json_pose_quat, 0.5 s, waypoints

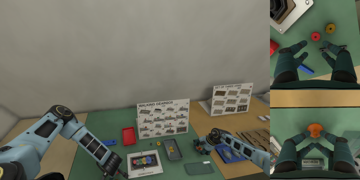R 441 -394 21, -6 17 -98, -95 -32 0, 23, tips 18 -19 131, 19 20 132, -19 6 127, -19 -7 128. L 213 164 57, 5 14 -99, -95 30 0, 39, tips 18 27 131, 19 -28 131, -19 -28 131, -19 28 131. Base. Camera 135 16 780, 74 15 -66, 20 -98 0
{"right": {"position": [0.441, -0.394, 0.021], "rotation": [0.051, -0.810, 0.580, 0.071], "gripper": 0.023, "thumb": [0.018, -0.019, 0.131], "index": [0.019, 0.020, 0.132], "middle": [-0.019, 0.006, 0.127], "ring": [-0.019, -0.007, 0.128]}, "left": {"position": [0.213, 0.164, 0.057], "rotation": [0.059, -0.591, 0.803, 0.042], "gripper": 0.039, "thumb": [0.018, 0.027, 0.131], "index": [0.019, -0.028, 0.131], "middle": [-0.019, -0.028, 0.131], "ring": [-0.019, 0.028, 0.131]}, "base": [0.000, 0.000, 0.000]}

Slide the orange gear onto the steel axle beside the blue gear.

{"right": {"position": [0.440, -0.394, 0.019], "rotation": [0.052, -0.810, 0.580, 0.072], "gripper": 0.008, "thumb": [0.018, -0.007, 0.128], "index": [0.019, 0.004, 0.126], "middle": [-0.019, 0.003, 0.126], "ring": [-0.019, -0.003, 0.126]}, "left": {"position": [0.213, 0.166, 0.047], "rotation": [0.058, -0.563, 0.824, 0.040], "gripper": 0.038}}
